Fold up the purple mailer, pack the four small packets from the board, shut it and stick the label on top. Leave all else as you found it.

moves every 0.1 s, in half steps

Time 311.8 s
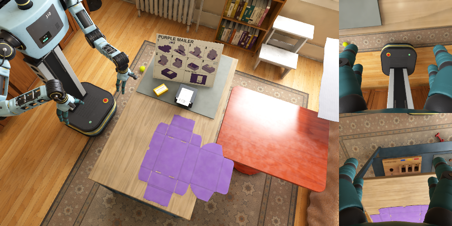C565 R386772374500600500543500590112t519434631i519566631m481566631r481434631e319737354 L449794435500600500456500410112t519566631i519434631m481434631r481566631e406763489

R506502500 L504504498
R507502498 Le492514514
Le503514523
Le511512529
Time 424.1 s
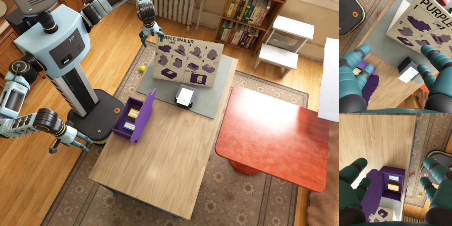C565 R413744322525597491408526529086t519449631i519551631m481551631r481449631e339731332 L491739475508599512592488537077t519546631i519454631m481453631r481547631e464708533

L605458625502468516500e463482545
L608468625500466514500e467478535
L611480625499464510500e475482526
L614498624499460507500e485496519
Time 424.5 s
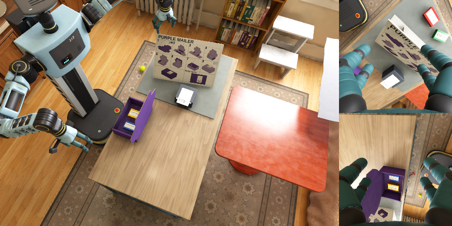C565 R413744322525597491408526529086t519449631i519551631m481551631r481449631e339731332 L507733495498599511585496553077t519546631i519454631m481453631r481547631e461704536

L614516624499458501500e493506516
L611538622499458499500
L606558618497458494500
L598582609496458490500
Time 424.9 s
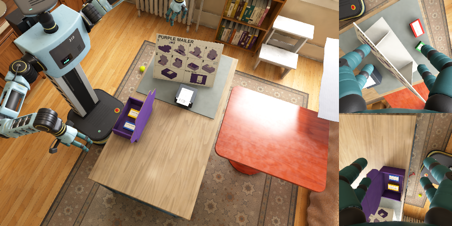C565 R413744322525597491408526529086t519449631i519551631m481551631r481449631e339731332 L523737514494600508570499571077t519546631i519454631m481453631r481547631e463705533

L586604601494458486500
L572626587493460485500
L560640573492462482500e476572569
L548650562492466482500
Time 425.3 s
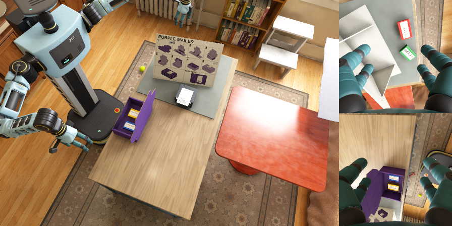C565 R413743322525597491408526529086t519449631i519551631m481551631r481449631e339731332 L535755528500600502553498585077t519546631i519454631m481453631r481547631e464713535

L541656553491468480500
L532662542490472482500
L523666531490474482500
L516668524490478485500
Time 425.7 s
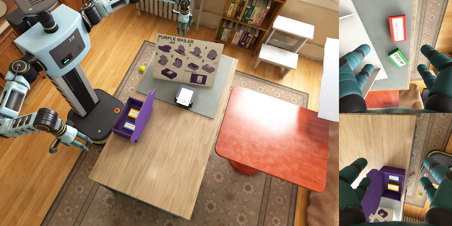C565 R413743322525597491408526529086t519449631i519551631m481551631r481449631e339731332 L539777535508600499540498592077t519546631i519454631m481453631r481547631e463723540

L515660519490480485500
L510618515494484489500
L509568511
L507530507
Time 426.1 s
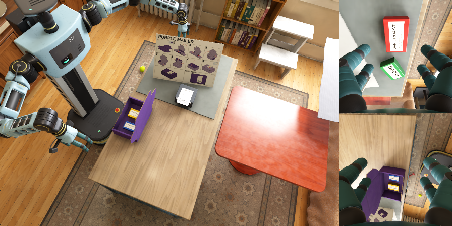C565 R413743322525597491408526529086t519449631i519551631m481551631r481449631e339731332 L541801537516599495529500596077t519546631i519454631m481453631r481547631e462728541

hold
hold
hold
L507532501t500495500i500505500m500505500r500495500
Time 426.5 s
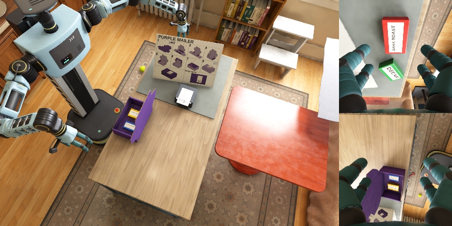C565 R413744322525597491408526529086t519449631i519551631m481551631r481449631e339731332 L541802538517598496529500596077t519546631i519454631m481453631r481547631e462728541

L507558501
L507578504500500500500m500505500
L507586504t500497500i500503500m500504500r500497500e492528509
L507586504t500491500i500512500m500512500r500488500
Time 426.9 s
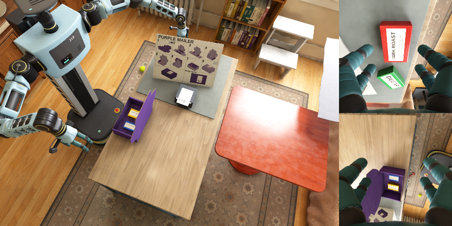C565 R413744322525597491408526529086t519449631i519551631m481551631r481449631e339731332 L541811538517598495529500596067t519541631i519458631m481458631r481542631e464732539

L509580503t500490500i500510500m500510500r500490500
L509558503t500490500i500511500m500511500r500489500
Lt500496500i500506499m500506499r500495499
Lt500491498i500514497m500515497r500486497
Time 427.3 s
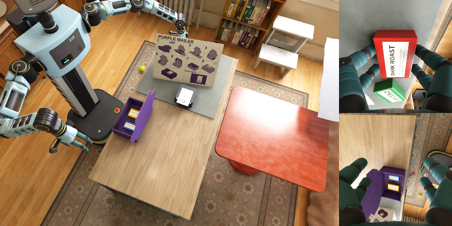C565 R413743322525597491408526529086t519449631i519551631m481551631r481449631e339731332 L541821538517598495529500596051t519533631i519466631m481466631r481534631e466737535

Lt500485497i500524494m500524494r500477494
Lt500483497i500524494m500524494r500475494
Lt500484497
hold
L509506503r500477494
L509490503
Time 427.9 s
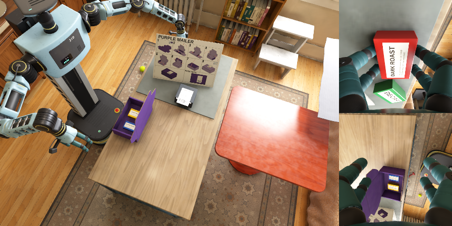C565 R413744322525597491408526529086t519449631i519551631m481551631r481449631e339731332 L541821538517598495529500596048t519532630i519468631m481468631r481533631e466737535

L509468503
L507434501
L501404501
L484376499504502496500
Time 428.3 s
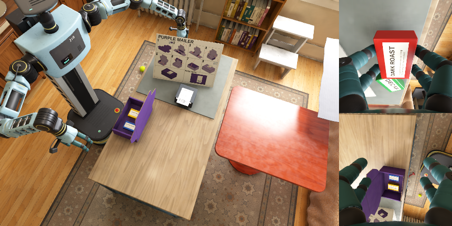C565 R413743322524597491408526529086t519449631i519551631m481551631r481449631e339731332 L540810538517598495529499596048t519532630i519468631m481468631r481533631e463733539

L463360498508504488500
L435364496512506484500
L411376495512508481500
L388396493514508483500
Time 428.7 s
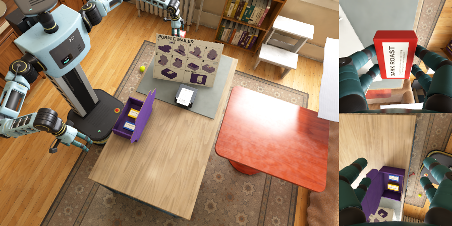C565 R413743322524597491408526529086t519449631i519551631m481551631r481449631e339731332 L529789537526597500532491594048t519532630i519468631m481468631r481533631e449731555

L372414489512510487500
L358432484513510493500e354552560
L348448477510510498500e358550545
L345460466507510507500e371546532
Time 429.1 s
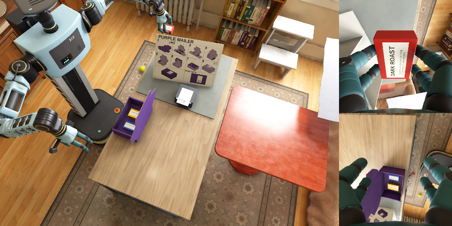C565 R413743322524597491408526529086t519449631i519551631m481551631r481449631e339731332 L507777535531595505536484592048t519532630i519468631m481468631r481533631e429737565

L345470454505512513500e385536520
L351478436502514521500e407526514
L359484419499514530500e435502510
L377490397497514538500e475474509
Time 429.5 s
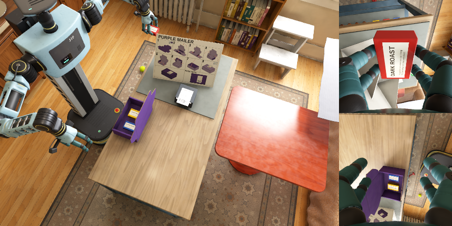C565 R413743322524597491408526529086t519449631i519551631m481551631r481449631e339731332 L482773524522597504544486589048t519532630i519468631m481468631r481533631e418740567

L397496380491516544500e516464501
L419500362488516547500
L440502349486514547500
L459504340486512544500
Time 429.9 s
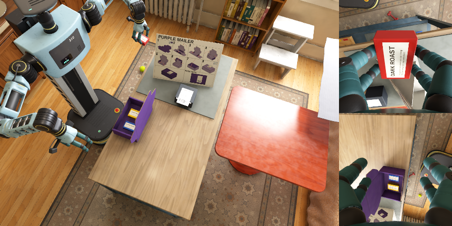C565 R413744322525597491408526529086t519449631i519551631m481551631r481449631e339731332 L469772503500600498552502585048t519532630i519468631m481468631r481533631e430733565

L473506334485512541500
L484510331485510536500
L491514329487510529500
L498518327486508520500e597476407
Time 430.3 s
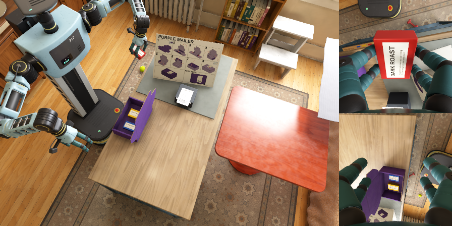C565 R413744322524597491408526529086t519449631i519551631m481551631r481449631e339731332 L466774476481598492555517582048t519532630i519468631m481468631r481533631e453728552

L501522327486506514500e587476400
L503526329488506510500
L503528329489504506500
L503532329492504500500
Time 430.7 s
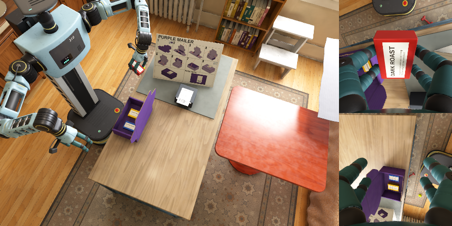C565 R413744322525597491408526529086t519449631i519551631m481551631r481449631e339731332 L466777452475596488556524579048t519532630i519468631m481468631r481533631e468725531

L503536329491504495500
L500542329493504487500
L496548330495504482500
L493554333497504475500
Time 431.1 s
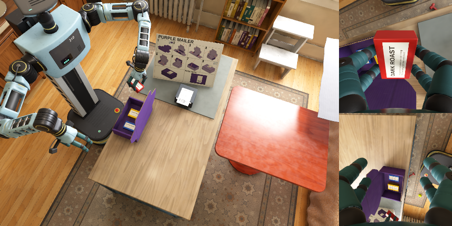C565 R413744322524597491408526529086t519449631i519551631m481551631r481449631e339731332 L466784422481597487560522577048t519532630i519468631m481468631r481533631e476726506

L489564338499504466500
L486576349500502453500
L484582366501502443500e465490357
L486564407500502453500
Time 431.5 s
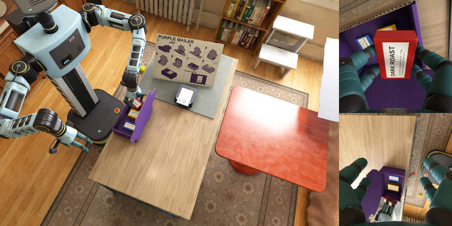C565 R413744321525597491408526529086t519449631i519551631m481551631r481449631e339731332 L464795399504599489565505576048t519532630i519468631m481468631r481533631e473728481

L494538448
L501516479498500487500
hold
hold
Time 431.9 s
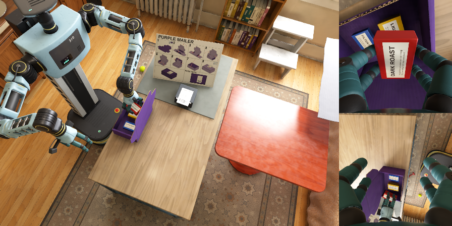C565 R413744322525597491408526529086t519449631i519551631m481551631r481449631e339731332 L464798396513599489565500576048t519532630i519468631m481468631r481533631e470728473

hold
L503550494
L503590494
L504602496
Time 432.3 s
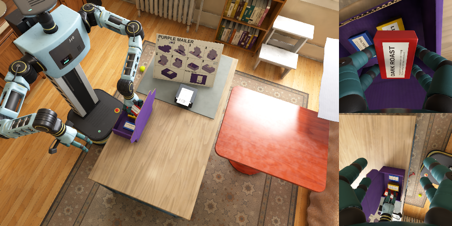C565 R413744321525597491408526529086t519449631i519551631m481551631r481449631e339731332 L464806395513599489565500576048t519532630i519468631m481468631r481533631e470731472

L506582497
L504554498
L503534497t500488497i500518496m500518496r500482496
L501520499t500496499i500506499m500506499r500494499
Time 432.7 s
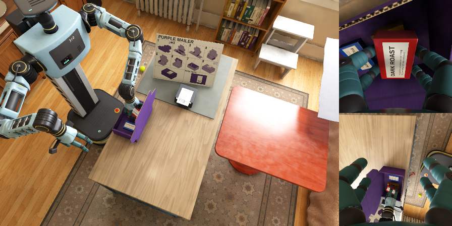C565 R413744321525597491408526529086t519449631i519551631m481551631r481449631e339731332 L464814395513599489565500576049t519532630i519467631m481468631r481533631e469736470

Lt500501500i500499500m500499500r500501500
Lt500503500i500497500m500497500r500503500
Lt500505500i500495500m500495500r500505500
Lt500507500i500494500m500494500r500507500
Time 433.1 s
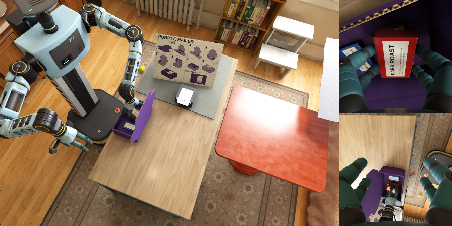C565 R413744321525597491408526529086t519449631i519551631m481551631r481449631e339731332 L464815395513598489565500576057t519536630i519464631m481464631r481536631e469736470

L506502497500498500500r500505500
Lt500503500i500497500r500503500
Li500499500
L503504497
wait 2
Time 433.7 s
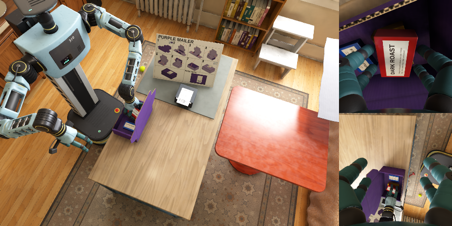C565 R413744321525597491408526529086t519449631i519551631m481551631r481449631e339731332 L464815395513598489564500576064t519540630i519460631m481460631r481540631e469736470

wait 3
L506504497
hold
L504504496
L504504496
hold
hold
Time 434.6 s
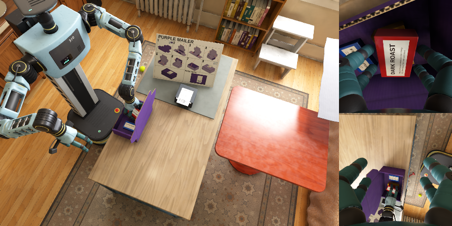C565 R413744321525597491408526529086t519449631i519551631m481551631r481449631e339731332 L464815395513598489564500576064t519540630i519460631m481460631r481540631e469737470

L504474498
L504446498
L504420498
L501410501
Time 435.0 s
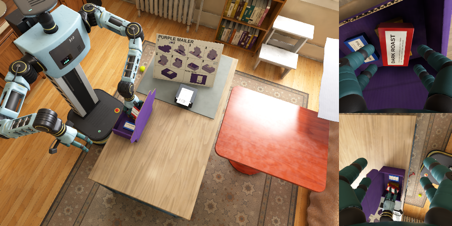C565 R413744321525597491408526529086t519449631i519551631m481551631r481449631e339731332 L464806395513598488564500576064t519540630i519460631m481460631r481540631e470733471

L492398520499502501500
L480390542e520424560
L473382560e519416573
L472378570501500499500
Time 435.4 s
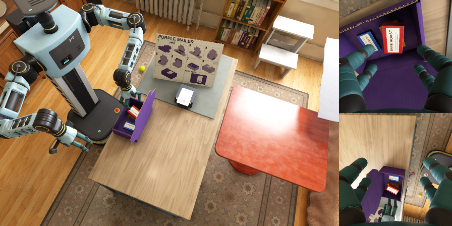C565 R413744321525597492408526529086t519449631i519551631m481551631r481449631e339731332 L461790400513598487565501576064t519540630i519460631m481460631r481540631e472723478

L466378573
L465386569504500501500
L472420550
L487458529
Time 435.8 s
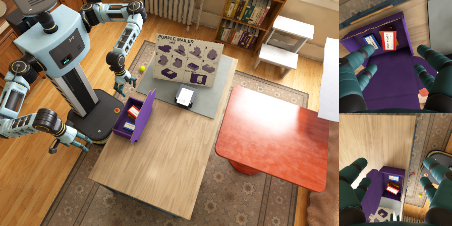C565 R413744322525597492408526529086t519449631i519551631m481551631r481449631e339731332 L455771412514598487565500576064t519540630i519460631m481460631r481540631e473714488

hold
hold
hold
hold
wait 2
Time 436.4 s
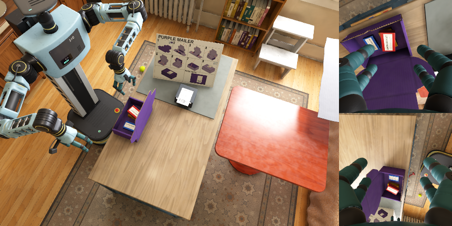C565 R413744321525597491408526529086t519449631i519551631m481551631r481449631e339731332 L455770412513598489565500576064t519540630i519460631m481460631r481540631e473713489

L501500499
hold
hold
hold
hold
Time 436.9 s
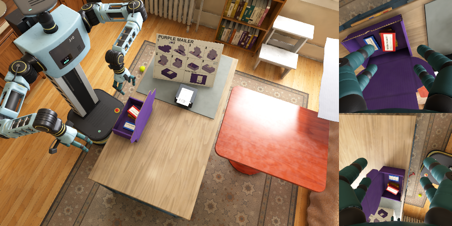C565 R413744321525597491408526529086t519449631i519551631m481551631r481449631e339731332 L454769412513598489565500576064t519540630i519460631m481460631r481540631e473713489

B500502495
B502510482
B505519465
B507528449
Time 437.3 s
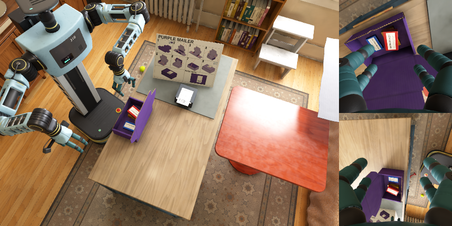C565 R407744322524597490410526536086t519449631i519551631m481551631r481449631e335731336 L454769409513598488570500571064t519540630i519460631m481460631r481540631e478713486

B508533440
B508534438
B510530441
B507524454
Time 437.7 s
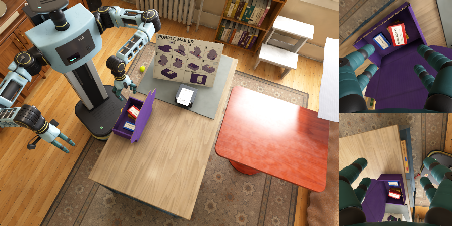C565 R394745322522597487417526550086t519449631i519551631m481551631r481449631e324731352 L455770402510599487581500559064t519540630i519460631m481460631r481540631e492713477

B503515473
hold
hold
hold
